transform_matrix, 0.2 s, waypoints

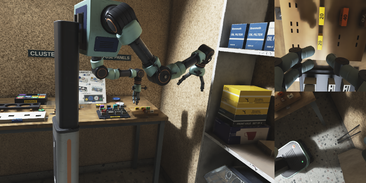R 608 -131 317, 9 42 -90, 85 -50 -15, 126, tips 0 -75 146, 12 74 147, -12 74 147. L 482 314 85, -1 0 -100, -18 -98 0, 17, tips 0 18 145, 12 -16 146, -12 -17 147. Base. Camera -286 -1057 561, 48 85 -24, 88 -47 7
right matrix: 0.512 0.854 0.093 0.608 0.756 -0.499 0.424 -0.131 0.408 -0.147 -0.901 0.317; gripper: 0.126; thumb: 0.000 -0.075 0.146; index: 0.012 0.074 0.147; middle: -0.012 0.074 0.147
left matrix: 0.983 -0.181 -0.007 0.482 -0.181 -0.984 0.000 0.314 -0.007 0.001 -1.000 0.085; gripper: 0.017; thumb: 0.000 0.018 0.145; index: 0.012 -0.016 0.146; middle: -0.012 -0.017 0.147
base: 0.000 0.000 0.000

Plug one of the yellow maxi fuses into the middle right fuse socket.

right matrix: 0.512 0.854 0.093 0.608 0.755 -0.499 0.425 -0.131 0.409 -0.147 -0.900 0.317
left matrix: 0.983 -0.182 -0.003 0.492 -0.182 -0.983 0.002 0.313 -0.003 -0.001 -1.000 0.067; thumb: 0.000 0.017 0.145; middle: -0.012 -0.016 0.147
